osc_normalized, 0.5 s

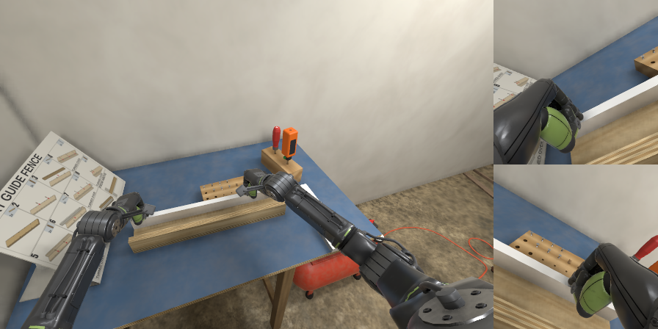R 603 -297 869, 31 13 -94, 95 -16 29, 0, tips 21 44 80, 18 46 124, 6 43 74, -10 40 66, -22 39 60. L 660 33 870, 23 -23 -94, -95 16 -27, 0, tips 21 -44 80, 18 -46 124, 6 -44 75, -10 -40 66, -22 -38 59. Base. Camera 86 -38 1448, 70 -36 -62, -45 -89 0

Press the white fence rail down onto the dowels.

[0.012, -0.039, 0.201, 0.001, 0.005, 0.000, 1.00, 0.000, 0.000, 0.000, -0.006, 0.016, 0.001, 0.000, 0.000, 0.000, 0.000, 0.000, 0.000, 0.000, 0.000, 0.000, 0.026, 0.024, 0.199, 0.001, 0.005, 0.000, 1.00, 0.000, 0.000, 0.000, -0.005, -0.011, -0.001, 0.000, 0.000, 0.000, 0.000, 0.000, 0.000, 0.000, 0.000, 0.000, 0.000, 0.000, 0.000]
